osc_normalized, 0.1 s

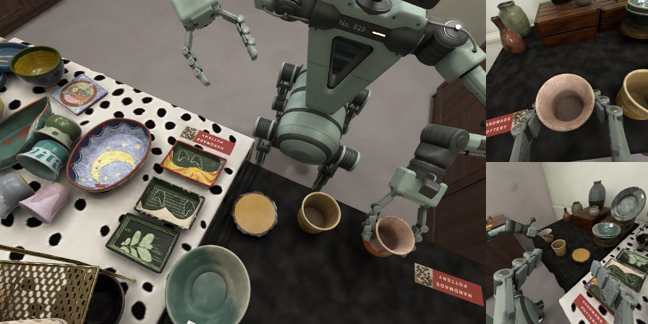R 487 -249 276, 53 74 -41, 64 -67 -37, 96. L 629 192 83, 76 -4 -65, -4 -100 1, 73. Camera 872 -104 628, -48 -10 -87, -36 93 9

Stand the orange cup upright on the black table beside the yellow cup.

[0.000, 0.000, 0.000, 0.000, 0.000, 0.000, -0.66, 0.008, 0.000, -0.057, 0.000, 0.000, 0.000, -0.10]
